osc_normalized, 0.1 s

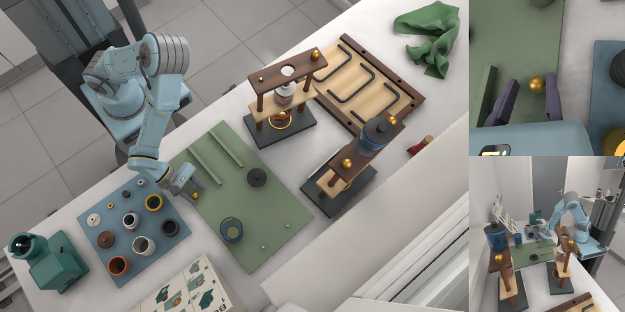R 543 -17 27, 77 23 -59, 29 -96 0, 42. Base. Camera 853 -21 1055, -31 18 -93, 61 79 -5

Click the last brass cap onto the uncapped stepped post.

[-0.002, 0.001, -0.001, 0.000, 0.000, 0.000, -0.18, 0.000, 0.000, 0.000]
